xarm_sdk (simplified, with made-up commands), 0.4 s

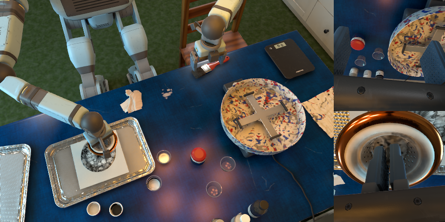R 715 -133 91, 0 0 -100, 33 -94 0, 7. L 629 324 318, 0 0 -100, 0 100 0, 94. Camera 1213 -14 1160, -45 14 -88, 31 95 -1
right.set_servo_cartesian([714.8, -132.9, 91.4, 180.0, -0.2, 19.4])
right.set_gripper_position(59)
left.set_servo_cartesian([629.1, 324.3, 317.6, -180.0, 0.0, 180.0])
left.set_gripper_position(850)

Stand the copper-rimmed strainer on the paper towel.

right.set_servo_cartesian([641.2, -68.7, 92.1, 180.0, -0.1, 19.4])
right.set_gripper_position(45)
left.set_servo_cartesian([629.3, 324.2, 317.5, -180.0, 0.0, 180.0])
